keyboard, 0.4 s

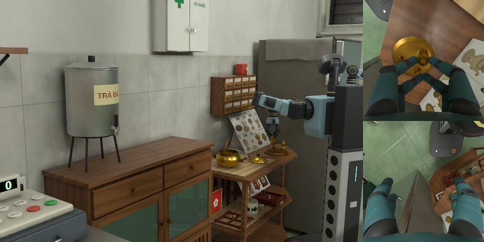R 1091 305 2487, 0 100 0, -93 0 -37, 112, tips 19 -66 131, 19 66 131, -19 66 131, -19 -66 131. L 634 544 2636, 0 100 -1, -99 0 15, 19, tips 19 16 131, 19 -18 131, -19 -6 127, -19 6 127. Base. Camera 676, 0 17 99, 100 0 0

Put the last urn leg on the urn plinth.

L> d3 f14 w4 q1 x15
